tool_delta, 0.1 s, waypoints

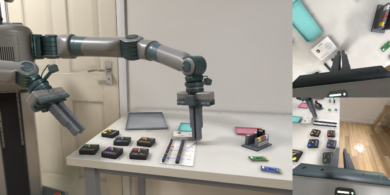R -220 226 719, 69 67 -27, -35 -1 -94, 16. L 183 295 839, 6 100 -5, 77 -7 -63, 6. Camera 324, 0 17 99, 100 2 0

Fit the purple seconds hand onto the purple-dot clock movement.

R500499499501500501500 L500499510501500500502
